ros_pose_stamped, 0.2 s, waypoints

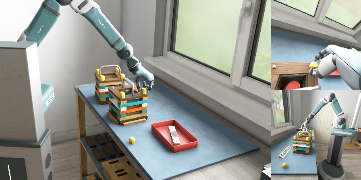R 269 -506 177, 25 10 -96, -3 -99 -11, 13, tips 14 27 124, 19 66 125, 6 43 70. Base. Camera -1036 -506 714, 92 3 -38, 4 -100 3
pose: {position: {x: 0.2691, y: -0.5063, z: 0.1768}, orientation: {x: -0.990, y: 0.022, z: -0.126, w: 0.054}}
gripper: {position: 0.0130}
thumb: {thumb_x: 0.0144, thumb_y: 0.0265, thumb_z: 0.1240}
index: {index_x: 0.0191, index_y: 0.0658, index_z: 0.1248}
middle: {middle_x: 0.0065, middle_y: 0.0432, middle_z: 0.0700}
base: {forward: 0.0000, left: 0.0000, turn_left: 0.000}

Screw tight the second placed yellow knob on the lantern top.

pose: {position: {x: 0.2707, y: -0.5071, z: 0.1772}, orientation: {x: -0.983, y: -0.176, z: 0.007, w: 0.057}}
thumb: {thumb_x: 0.0151, thumb_y: 0.0262, thumb_z: 0.1239}
index: {index_x: 0.0191, index_y: 0.0652, index_z: 0.1243}
middle: {middle_x: 0.0065, middle_y: 0.0432, middle_z: 0.0702}
